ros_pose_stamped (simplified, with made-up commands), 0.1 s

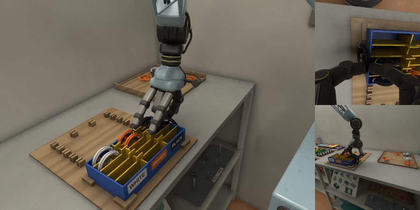R 556 13 941, -2 17 -99, -12 98 17, 5, tips 0 -16 157, 30 123 159, 0 12 160, -30 123 158. Base. Camera 136 476 1339, 62 -62 -49, -73 -68 -5
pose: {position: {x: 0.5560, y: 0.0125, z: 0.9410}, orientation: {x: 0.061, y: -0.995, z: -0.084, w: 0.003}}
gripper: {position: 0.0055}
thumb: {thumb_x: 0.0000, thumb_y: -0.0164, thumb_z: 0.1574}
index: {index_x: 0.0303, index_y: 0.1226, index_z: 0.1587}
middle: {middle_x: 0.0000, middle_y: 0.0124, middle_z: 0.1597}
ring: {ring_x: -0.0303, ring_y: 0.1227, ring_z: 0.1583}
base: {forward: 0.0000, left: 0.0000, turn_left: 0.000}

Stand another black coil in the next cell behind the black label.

pose: {position: {x: 0.5559, y: 0.0094, z: 0.9502}, orientation: {x: 0.061, y: -0.995, z: -0.081, w: 0.004}}
gripper: {position: 0.0000}
thumb: {thumb_x: 0.0000, thumb_y: -0.0142, thumb_z: 0.1564}
index: {index_x: 0.0303, index_y: 0.1161, index_z: 0.1636}
middle: {middle_x: 0.0000, middle_y: 0.0075, middle_z: 0.1579}
ring: {ring_x: -0.0303, ring_y: 0.1173, ring_z: 0.1627}
